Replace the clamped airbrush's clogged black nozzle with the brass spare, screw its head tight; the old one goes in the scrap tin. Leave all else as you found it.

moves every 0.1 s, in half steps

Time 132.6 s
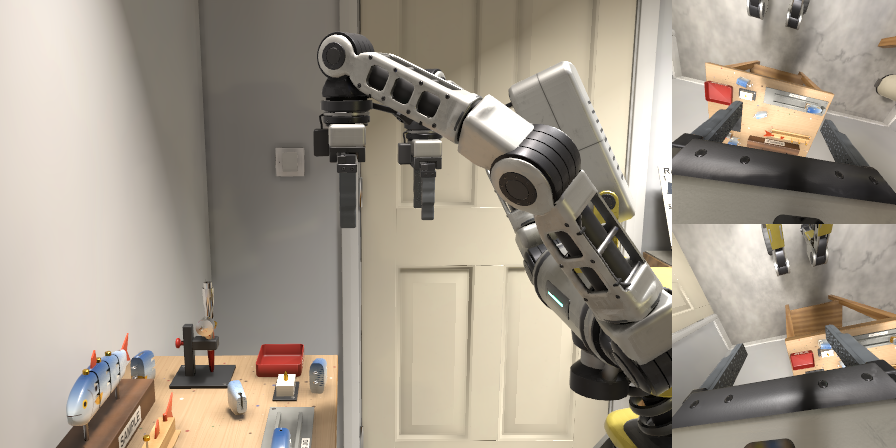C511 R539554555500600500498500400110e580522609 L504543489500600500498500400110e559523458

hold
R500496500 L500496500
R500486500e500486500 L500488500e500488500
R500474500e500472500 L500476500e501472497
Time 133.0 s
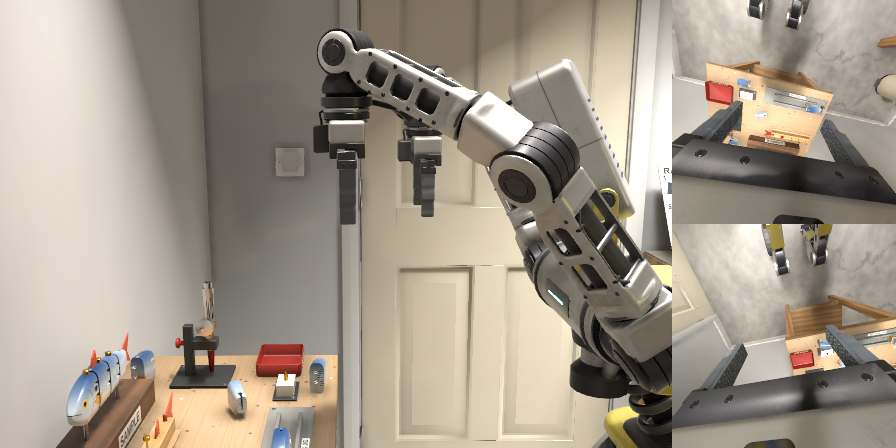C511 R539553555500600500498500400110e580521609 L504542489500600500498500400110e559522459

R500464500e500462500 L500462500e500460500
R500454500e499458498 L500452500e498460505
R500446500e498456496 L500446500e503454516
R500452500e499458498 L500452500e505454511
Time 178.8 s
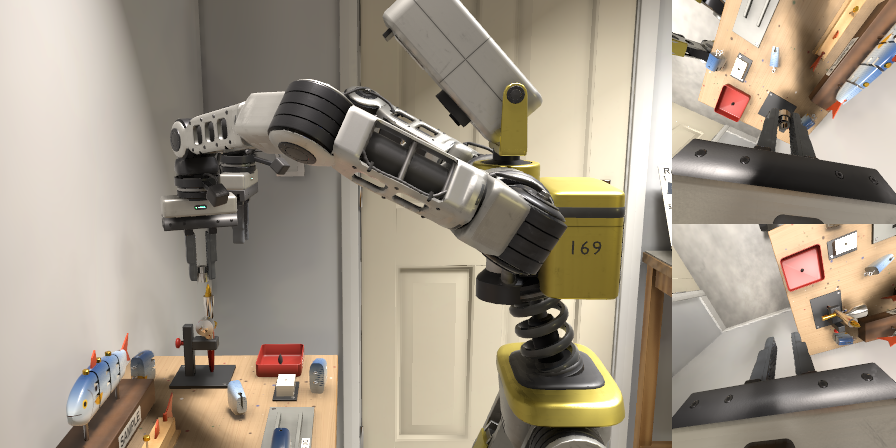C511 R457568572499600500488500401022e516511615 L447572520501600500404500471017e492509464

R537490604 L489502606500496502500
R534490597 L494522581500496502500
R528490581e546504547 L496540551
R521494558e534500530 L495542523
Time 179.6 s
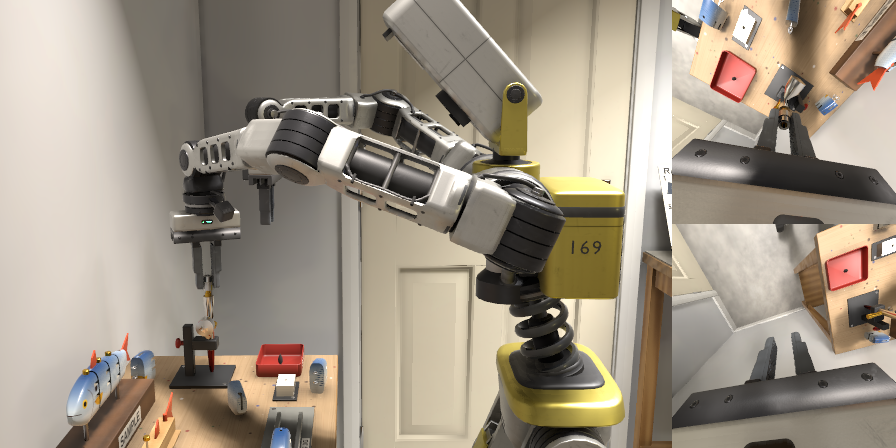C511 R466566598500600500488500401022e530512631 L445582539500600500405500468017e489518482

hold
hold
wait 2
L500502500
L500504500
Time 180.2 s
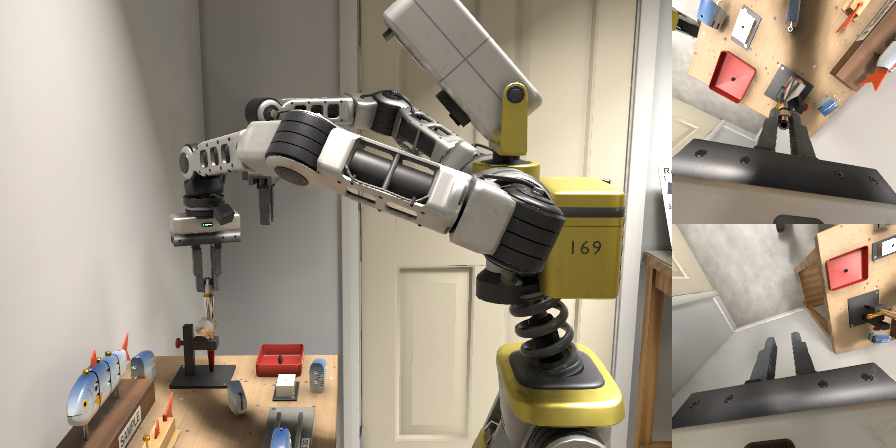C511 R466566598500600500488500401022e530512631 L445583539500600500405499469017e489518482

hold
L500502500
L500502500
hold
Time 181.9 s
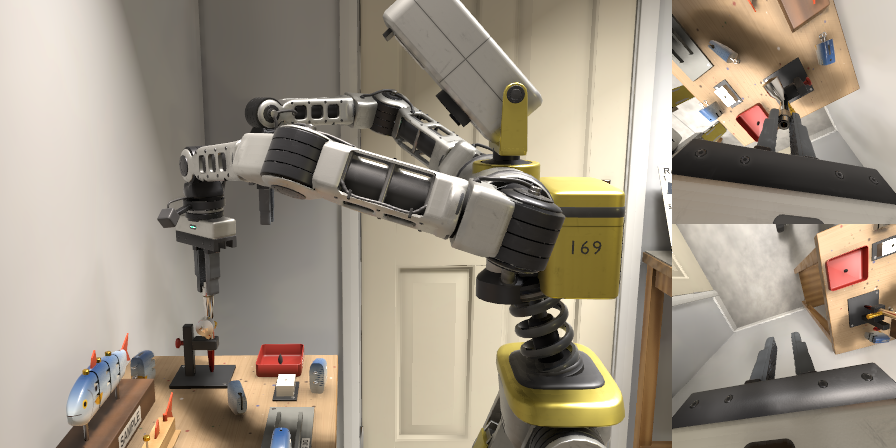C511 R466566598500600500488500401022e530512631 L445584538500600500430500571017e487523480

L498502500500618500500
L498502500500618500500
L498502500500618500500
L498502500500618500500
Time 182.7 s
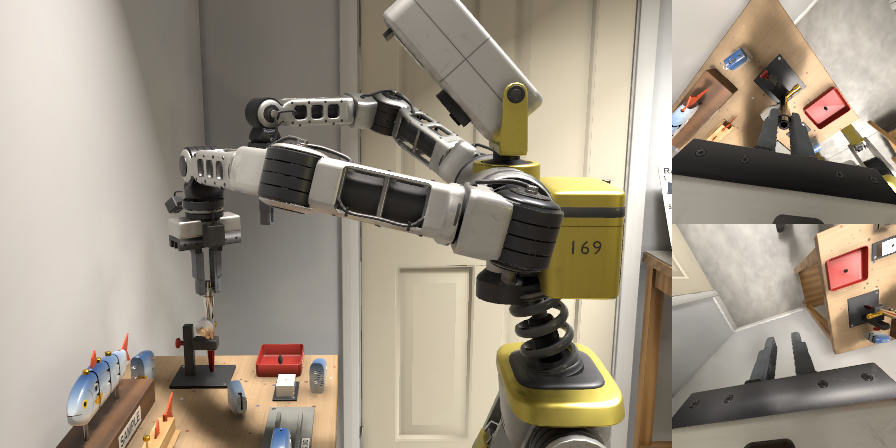C511 R466566598500600500488500401022e530512631 L445584538500600500583500555017e486528479

L498502502500618500500
L498502502500618500500
L500502502500618500500
L500502502500618500500
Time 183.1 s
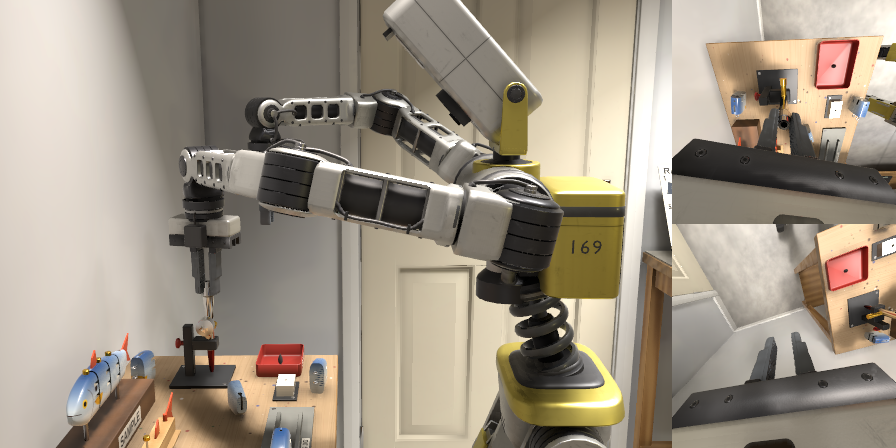C511 R466566597500600500488500401022e530512631 L445584538500600500596500471017e485529479

L500502502500618500500
L500502502500618500500
L500502502500618500500
L500502502500618500500
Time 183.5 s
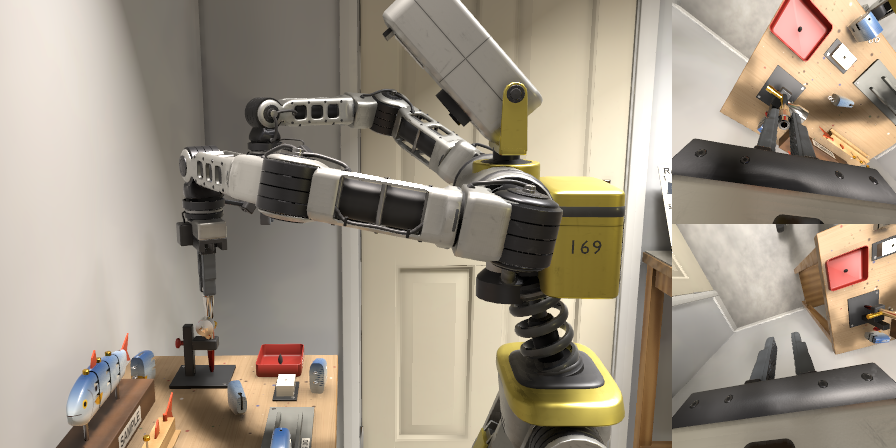C511 R466566597500600500488500401022e530512631 L445584538500600500539500408017e485531479

L500502502500618500500
L500502500500618500500
L500502500500610500500
L500502500500570500500
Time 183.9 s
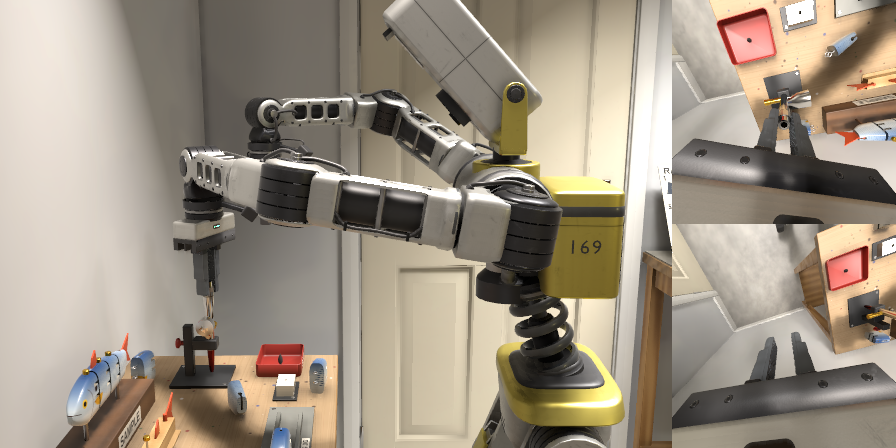C511 R466566598500600500488500401022e530512631 L445584538500600500446500416017e485532478

L500502500500526500500
hold
hold
L500502500500500500510
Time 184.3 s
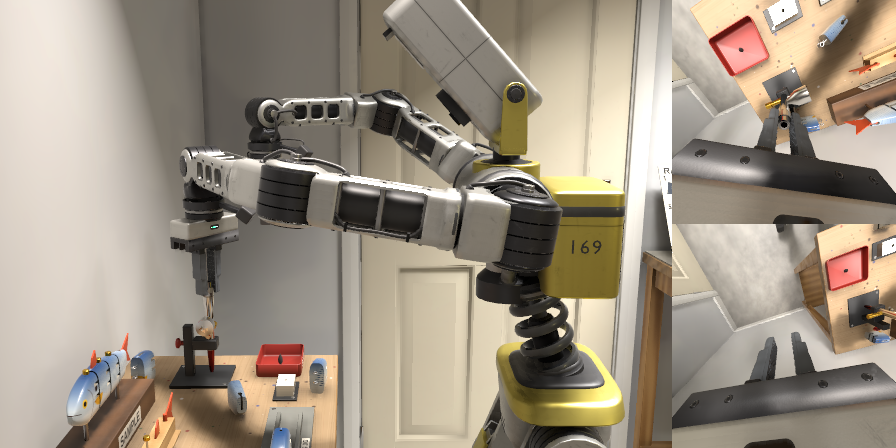C511 R466566598500600500488500401022e530512631 L445584538500600500437500423017e485533478

hold
hold
hold
L500498500500490500500
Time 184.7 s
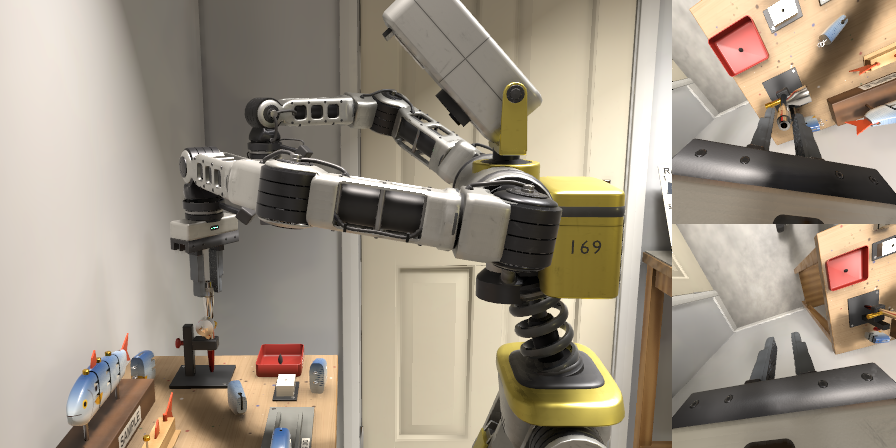C511 R466566598500600500488500401022e530512631 L445585539500600500437500423027e485533478

L500498500500450500500
L500500500500406500500e502488502
L500500500500384500500
L500500500500380500500
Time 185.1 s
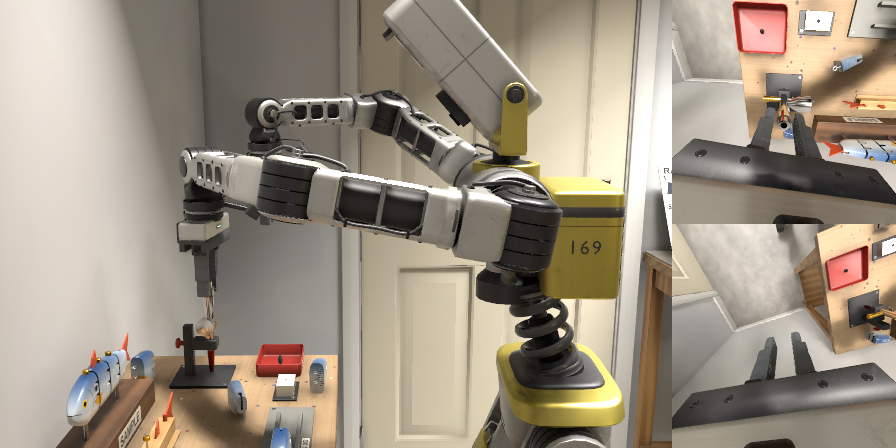C511 R466566598500600500488500401022e530512631 L445584538500600500490500401027e485531479

R500500500 L500500500500380500500
L500500500500380500500
L500498500500380500500
L500500500500380500500
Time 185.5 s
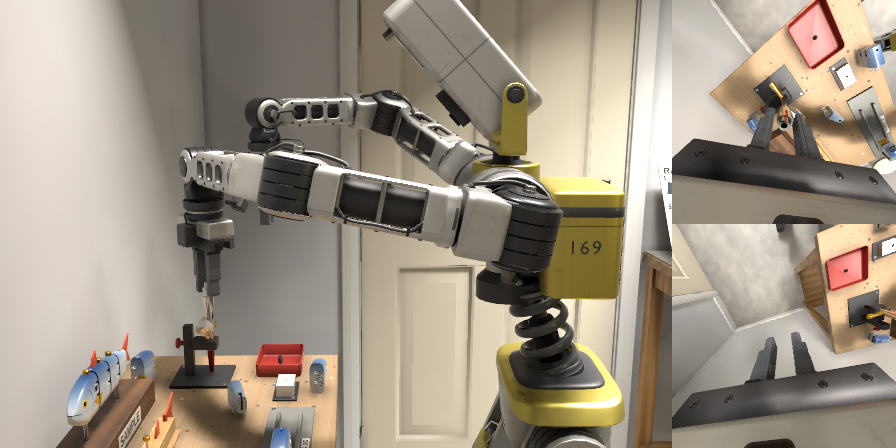C511 R466566598500600500488500401022e530512631 L445584538500600500571500430027e485530479

L500500500500380500500
L500500500500380500500
L498500500500380502500
L498500500500380502500
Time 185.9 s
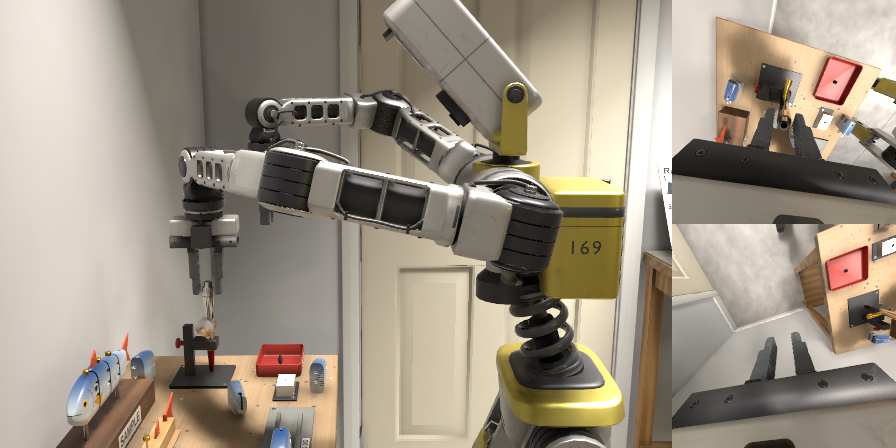C511 R466566598500600500488500401022e530512631 L445584539500600500599500512027e486529479

L500498500500380500500e504484501
L502498500500380500500
L500500500500380500500
L500502500500380500500
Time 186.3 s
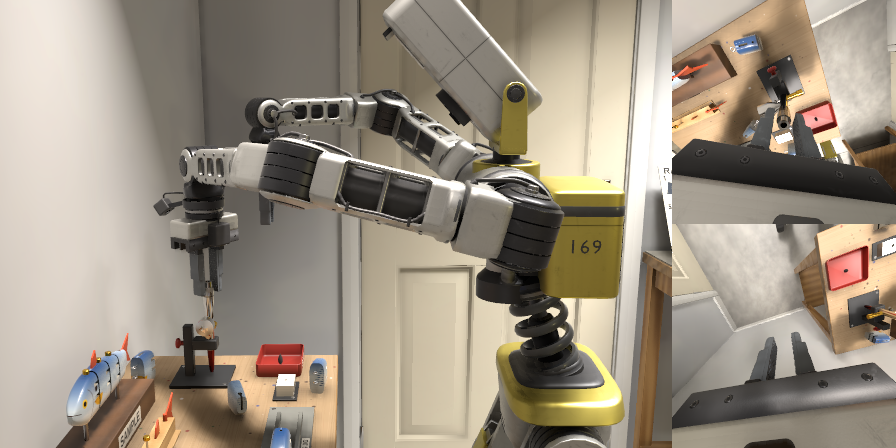C511 R466566598500600500488500401022e530512631 L445584538500600500553500585027e486526479

L500500500500380500500
L500500500500380500500
L500500500500380500500
L500498500500380500500
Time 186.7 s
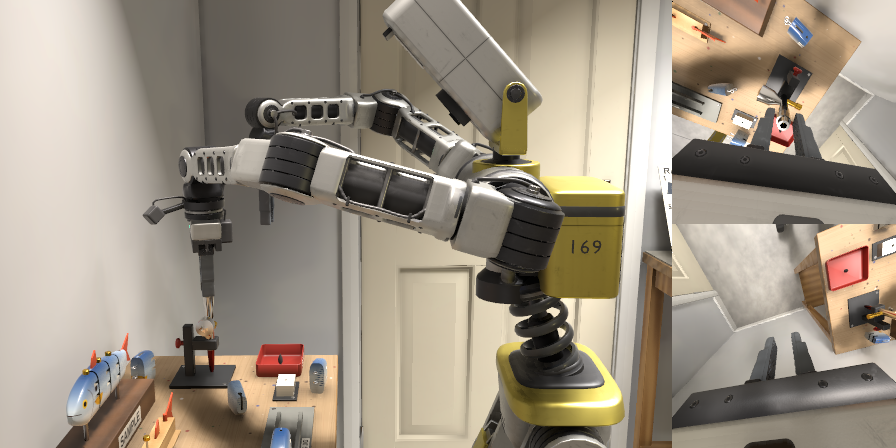C511 R466566598500600500488500401022e530512631 L445584538500600500467500594027e487524480

L500498500500380500500
L500500500500380500500e507484505
L500500502500380500500
L500500500500388500473
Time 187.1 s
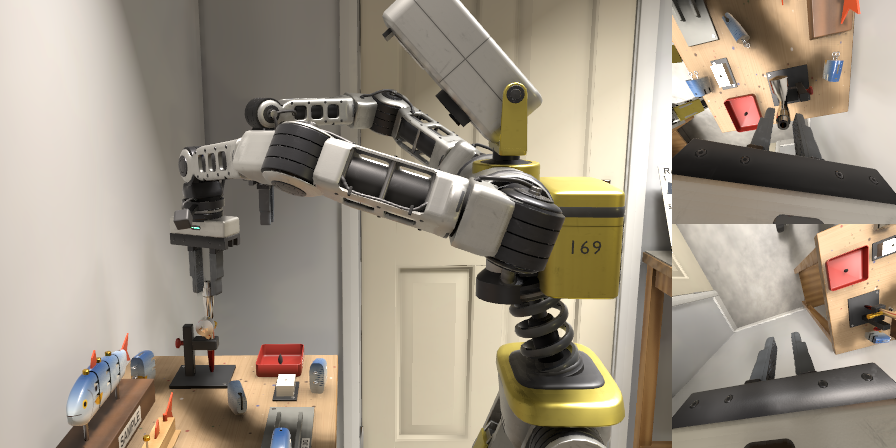C511 R466566598500600500488500401022e530512631 L445584538500600500410500543027e488521481

L500500500500428500500
hold
L500500500500496500500
L500500500500508500500
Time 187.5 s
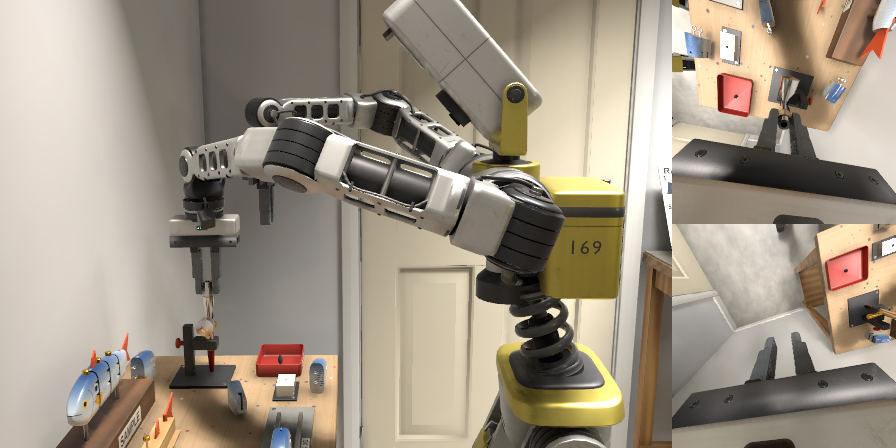C511 R466566598500600500488500401022e530512631 L445584539500600500400500502018e488520481

L500500500500550500500
L500500500500596500500
L500500500500616500500
L498500500500620500500
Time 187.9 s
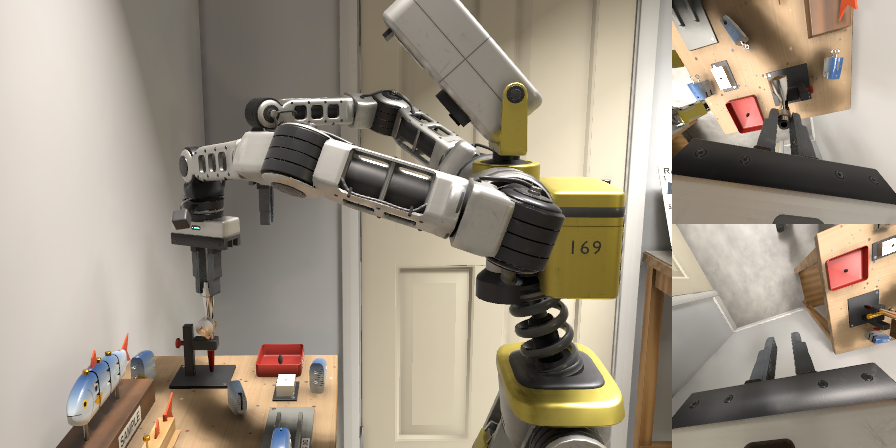C511 R466566598500600500488500401022e530512631 L445584539500600500418500557018e487522481

L498500500500620500500
L498500500500620500500
L498500500500620500500
L498500500500620500500
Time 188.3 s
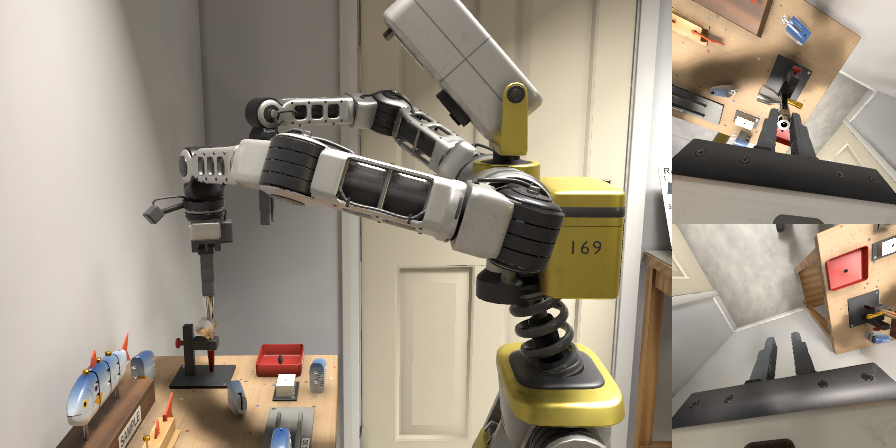C511 R466566598500600500488500401022e530512631 L445584538500600500493500600018e487525480

L498500500500620500500
L498500500502620500500
L498500500502620500500
L498500502500620500500e500504502
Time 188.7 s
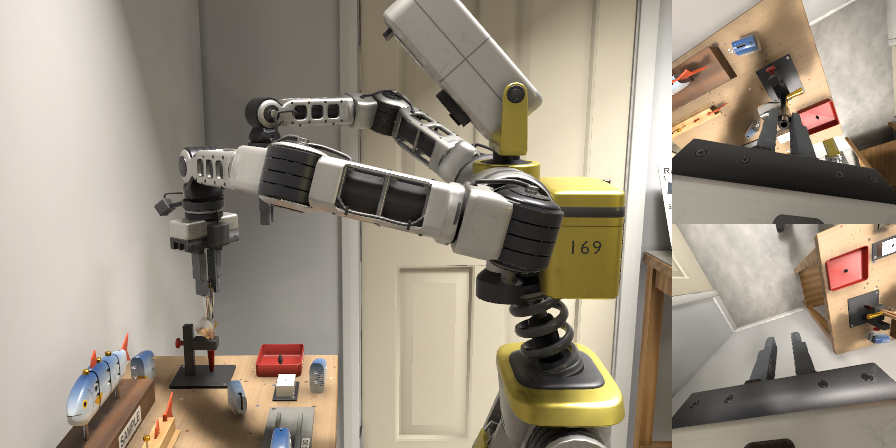C511 R466566598500600500488500401022e530512631 L445584538500600500565500576018e486528479

L498500502500620500500
L498500502502620500500
L498500502502620500500
L498500502502620500500
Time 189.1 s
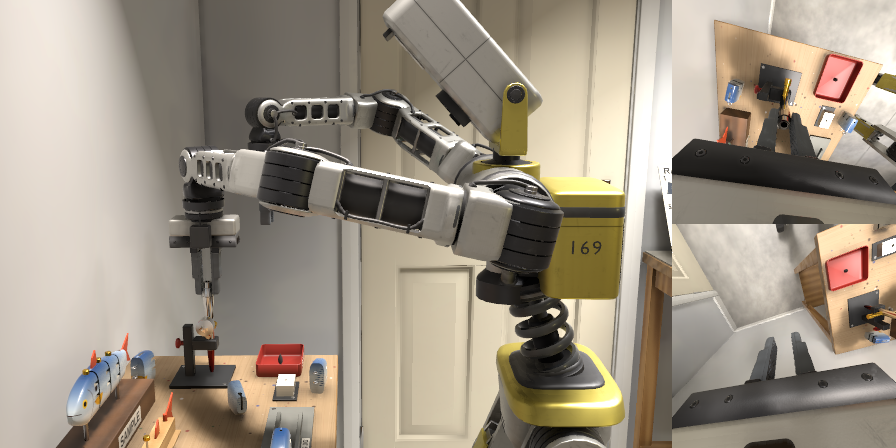C511 R466566597500600500488500401022e530512631 L445584538500600499599500485018e486529479

L500500502502620500500
L500500502502620500500
L500500502500620500500
L500500502500612500500
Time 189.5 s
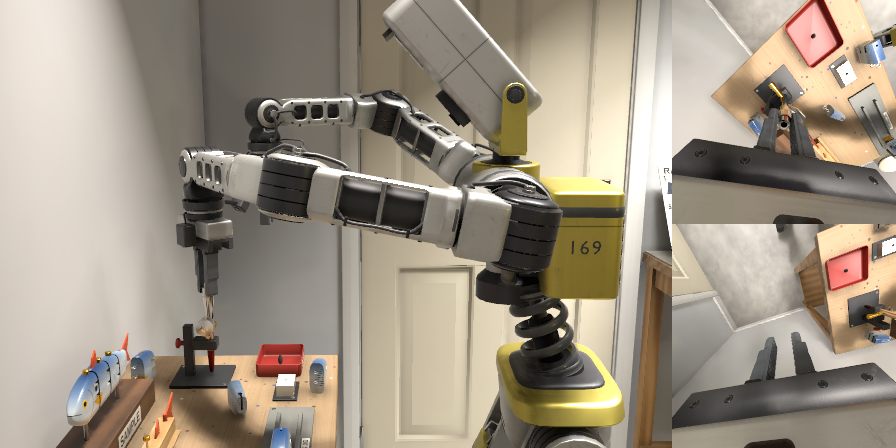C511 R466566598500600500488500401022e530512631 L445584538500600500560500420018e485531479

L500500502500572500500
hold
hold
hold
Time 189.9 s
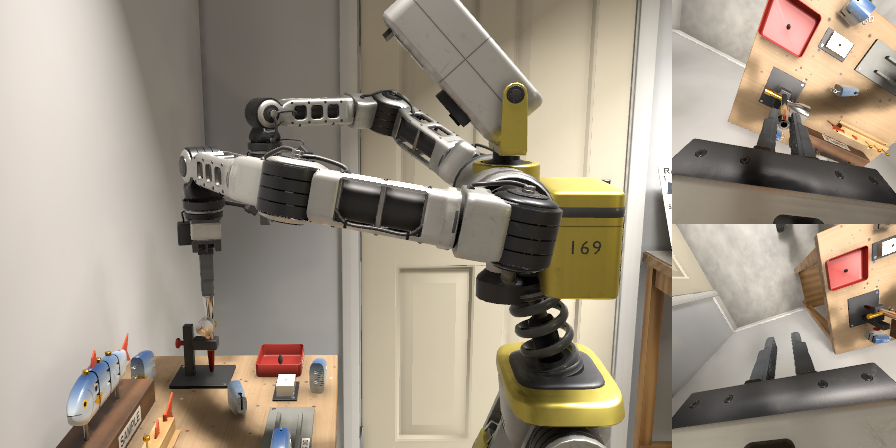C511 R466566598500600500488500401022e530512631 L445584538500600500521500402018e485531479

L500500500500500500510
L500500500500500500509
hold
L500500500
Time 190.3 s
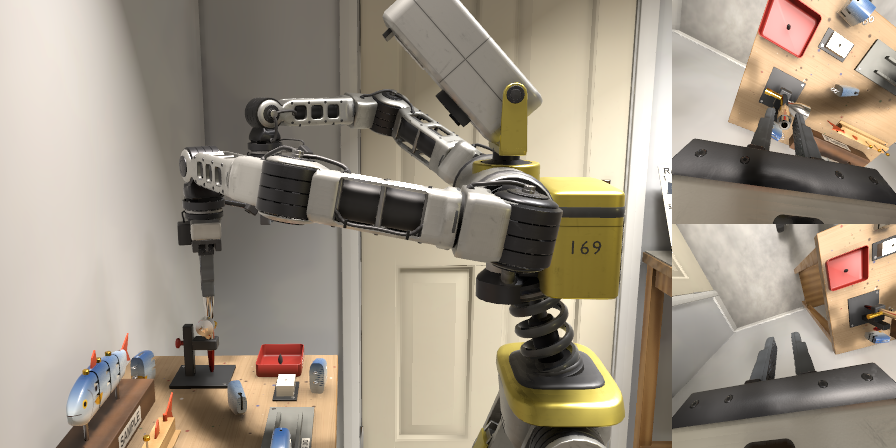C511 R466566598500600500488500401022e530512631 L445584539500600500521500402027e485531479

L500500500500474500500
L500500500500426500500
L500500500500392500500e502488502
L500500500500382500500
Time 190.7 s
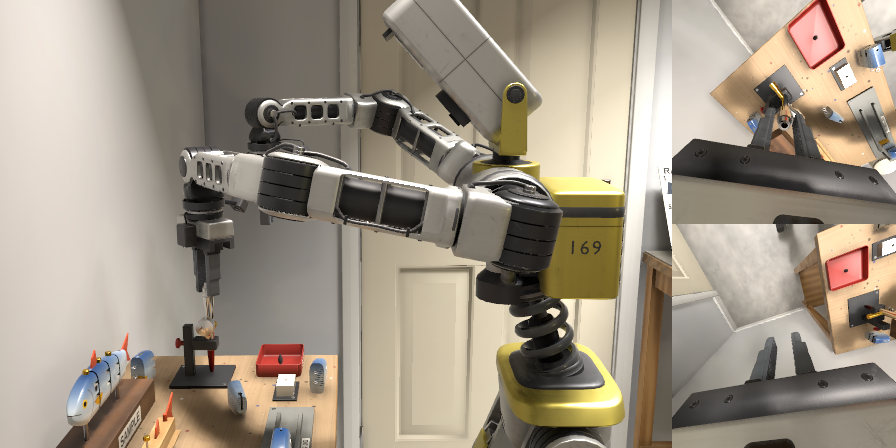C511 R466566598500600500488500401022e530512631 L445584539500600500571500430027e485530479

L500500500500380500500
L500500500500378500500
L500500500500380500500
L500500500500380500500
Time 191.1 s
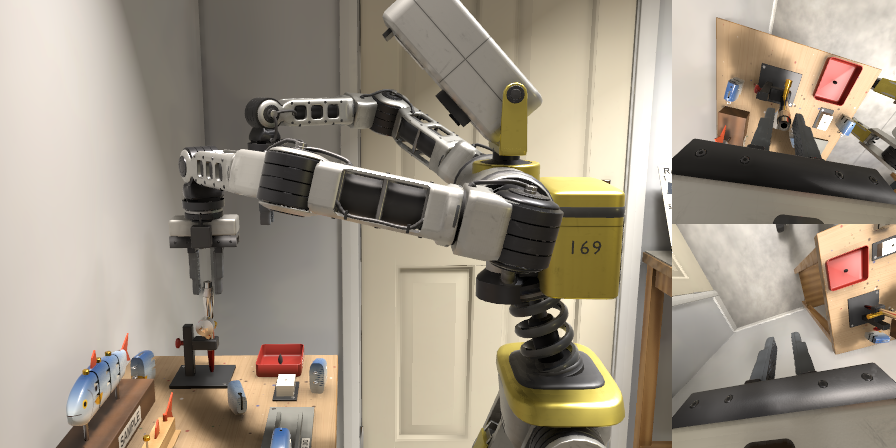C511 R466566598500600500488500401022e530512631 L445584539500600500600500501027e486529479

L500500500500380500500
L500500500500380500500
L500500500500380500500
L500500500500380500500e504484503
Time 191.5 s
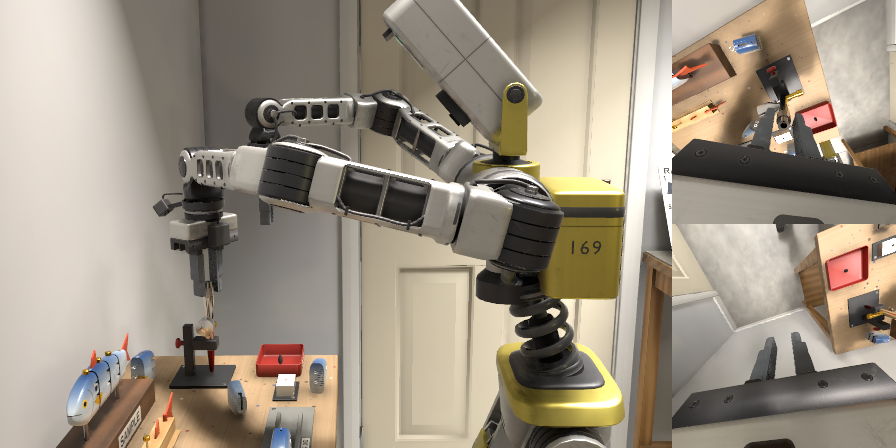C511 R466566598500600500488500401022e530512631 L445584539500600500553500585027e486527479

L500500500500380500500
L500500500500380500500
L500500500500380500500
L500500500498380500500
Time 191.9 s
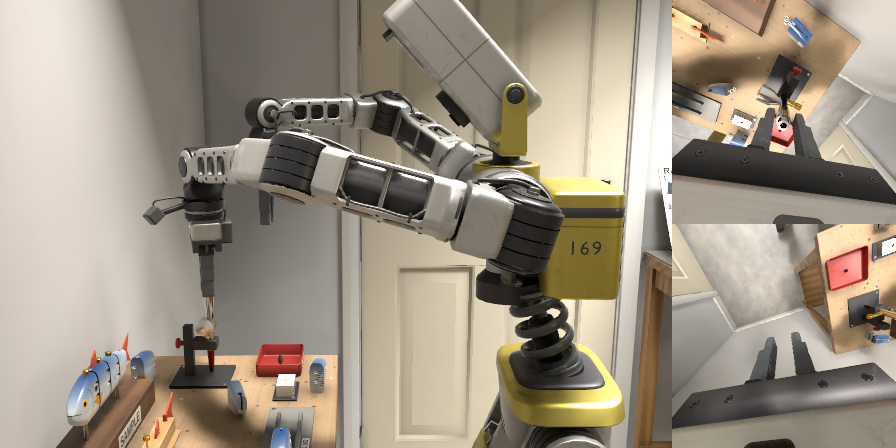C511 R466566598500600500488500401022e530513631 L445584538500600500467500594027e487524480

L500500500498380500500
L500500500500380500500
L500498500500380500500
L500500500500380500500
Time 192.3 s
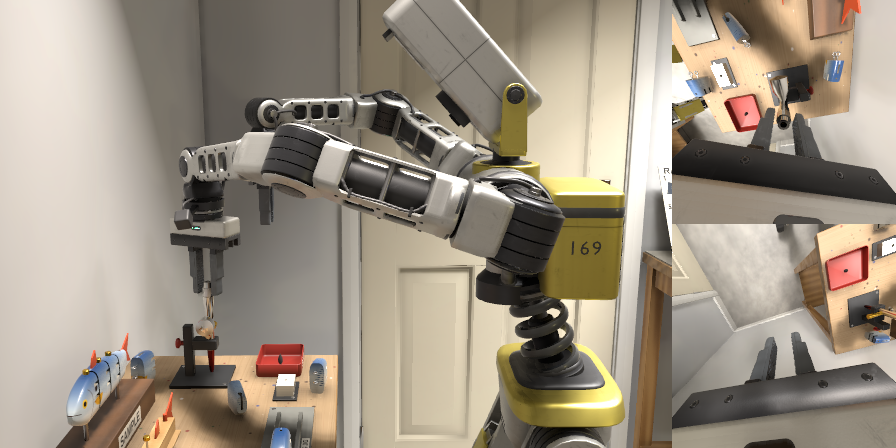C511 R466566598500600500488500401022e530513631 L445584539500600500406500533027e488522481

L500500500500406500474
L500500500500454500500
L500500500500488500500
hold
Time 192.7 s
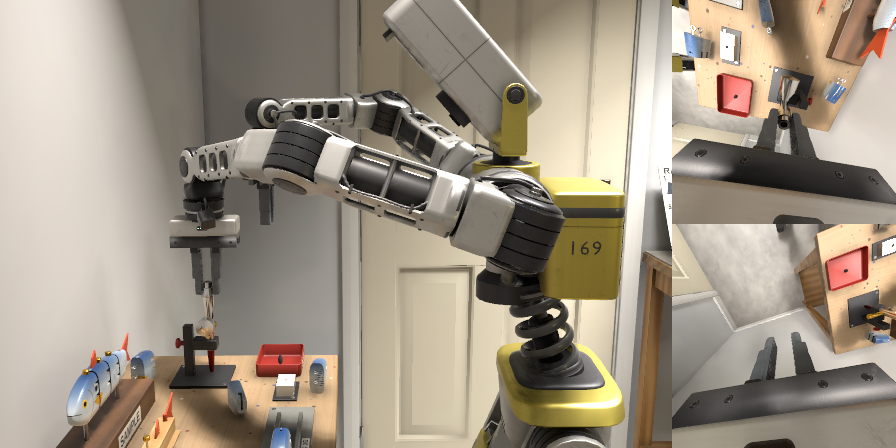C511 R466566598500600500488500401022e530513631 L445584539500600500400500502018e488521481

L500500500500528500500
L500500500500574500500
L500500500500608500500
L498500500500618500500
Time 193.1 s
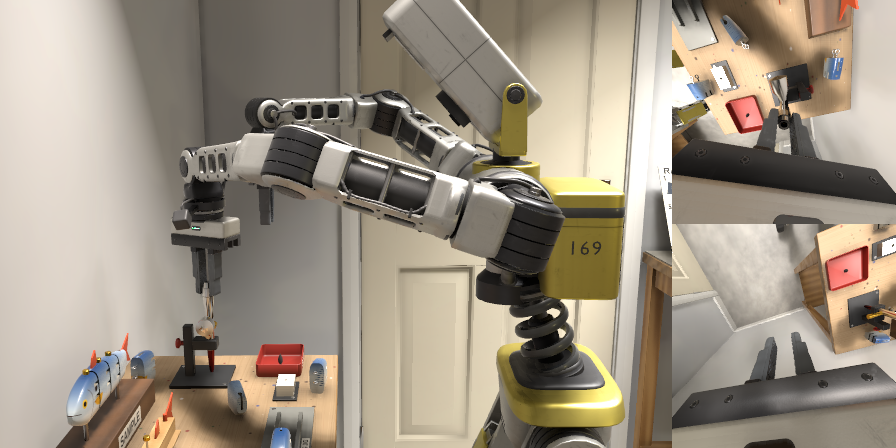C511 R466566598500600500488500401022e530513631 L445584539500600500418500557018e487523481

L498500500500620500500
L498500500500620500500e498506496
L498500500500620500500
L498500500500620500500
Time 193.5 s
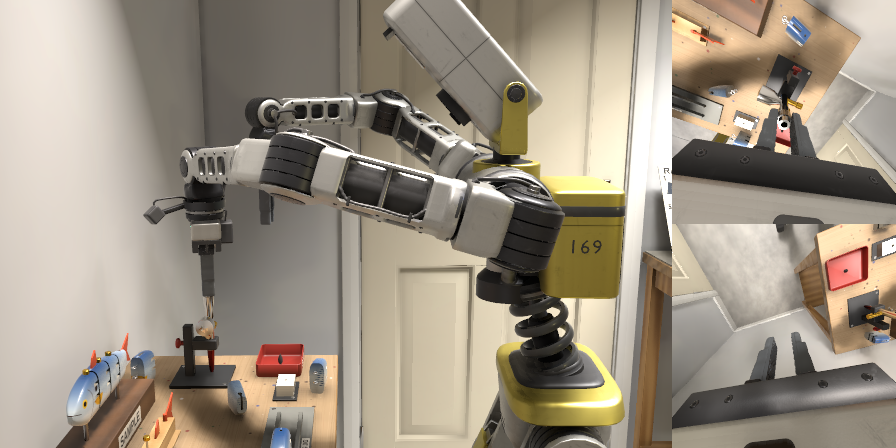C511 R466566597500600500488500401022e530512631 L445584538500600500492500600018e487525480

L498500500500620500500
L498500500500620500500
L498500500500620500500
L498500502500620500500
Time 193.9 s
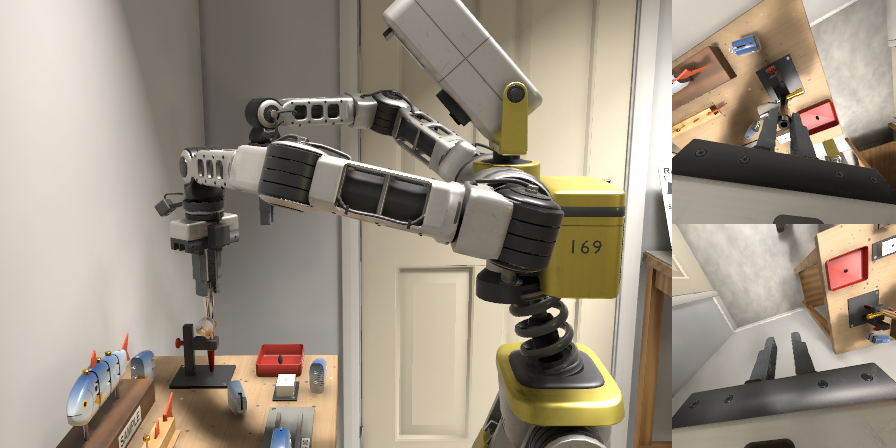C511 R466566598500600500488500401022e530512631 L445584538500600500573500568018e486527479

L498500502500620500500
L498500502500620500500
L498500502500620500500
L498500502500622500500
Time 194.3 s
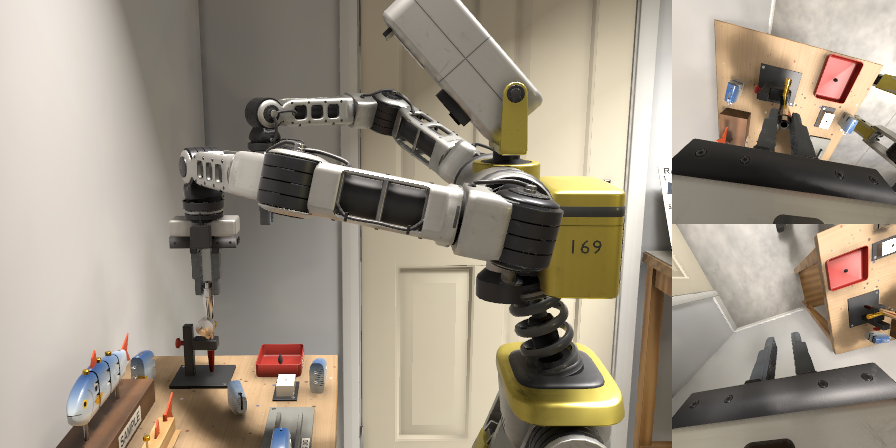C511 R466566598500600500488500401022e530512631 L445585538500600500599500486018e485529479

L498500502500622500500
L500500502500620500500
L500500502500620500500
L500500502500620500500
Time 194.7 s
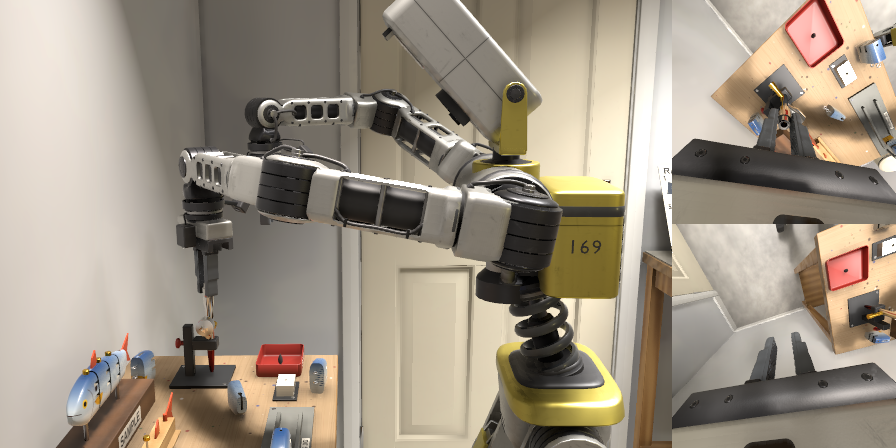C511 R466566598500600500488500401022e530512631 L445585538500600500560500420018e485531478

L500500502500620500500e500500502
L500500502500620500500
L500500502500620500500
L500500500500620500500
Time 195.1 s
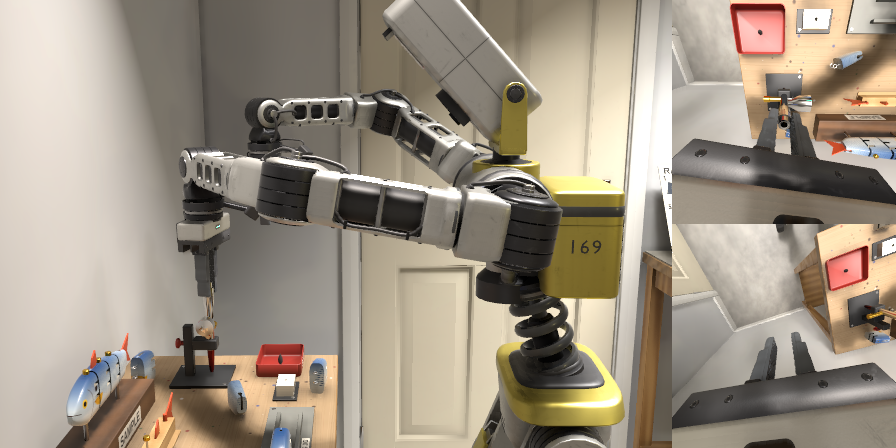C511 R466566598500600500488500401022e530512631 L445585538500600500464500407018e485532479

L500500500500594500500
L500500500500546500500
L500500500500512500500
hold
